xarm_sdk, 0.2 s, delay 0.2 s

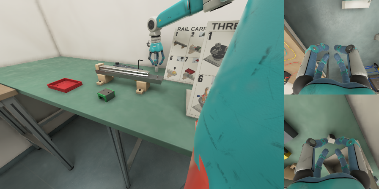R 446 -657 62, -6 -12 -99, -93 -35 10, 30, tips 0 -22 123, 22 0 123, 0 22 123, -22 0 123. L 449 396 241, -1 4 -100, -73 -68 -2, 23, tips 0 18 123, 18 0 123, 0 -18 123, -18 0 123. Base. Head -53 33. Camera 130 -71 237, 50 -67 -55, -80 -60 0
right.set_servo_cartesian([446.1, -657.3, 61.8, 174.2, -5.2, -69.1])
right.set_gripper_position(204)
right.move_thumb(0.0, -21.7, 123.2)
right.move_index(21.5, 0.0, 122.6)
right.move_middle(0.0, 21.9, 123.4)
right.move_ring(-21.5, 0.0, 123.0)
left.set_servo_cartesian([449.0, 396.0, 241.0, -178.7, 2.1, -46.8])
left.set_gripper_position(153)
left.move_thumb(0.0, 17.8, 122.9)
left.move_index(17.9, 0.0, 122.9)
left.move_middle(0.0, -18.3, 123.1)
left.move_ring(-18.0, 0.0, 123.3)
base.move(0.0, 0.0, 0.0)
head.move(-53.2, 33.0)

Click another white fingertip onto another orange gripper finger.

right.set_servo_cartesian([445.8, -660.5, 43.9, 173.3, -3.8, -49.8])
right.set_gripper_position(201)
right.move_thumb(0.0, -21.4, 123.2)
right.move_index(21.4, 0.0, 122.7)
right.move_middle(0.0, 21.6, 122.6)
right.move_ring(-21.4, 0.0, 123.0)
left.set_servo_cartesian([449.2, 395.9, 240.9, -178.7, 2.1, -46.8])
left.set_gripper_position(157)
left.move_thumb(0.0, 18.3, 122.9)
left.move_index(18.5, 0.0, 122.9)
left.move_middle(0.0, -18.4, 123.1)
left.move_ring(-18.1, 0.0, 123.3)
head.move(-53.1, 33.0)
